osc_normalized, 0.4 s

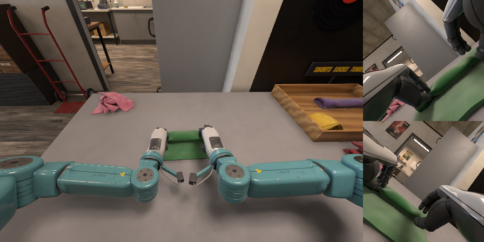R 527 -78 869, 59 12 -80, 80 2 60, 20, tips 15 29 124, 21 64 125, 4 65 125. L 548 63 853, 67 -8 -74, -74 -3 -67, 0, tips 16 -35 125, 22 -49 125, 3 -47 126. Base. Head 0 43. Camera 186 0 1283, 73 0 -68, 0 -100 0

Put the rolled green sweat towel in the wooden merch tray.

[0.042, 0.018, 0.102, -0.013, 0.263, 0.000, 0.44, 0.000, -0.019, 0.000, -0.001, 0.021, 0.000, 0.001, 0.013, -0.001, 0.000, 0.000, 0.000, 0.000, 0.000, 0.000, 1.00, 0.000, 0.000, 0.000, 0.000, 0.000, 0.000, 0.000, 0.000, 0.000, 0.000, 0.000, 0.000, 0.000, 0.000]
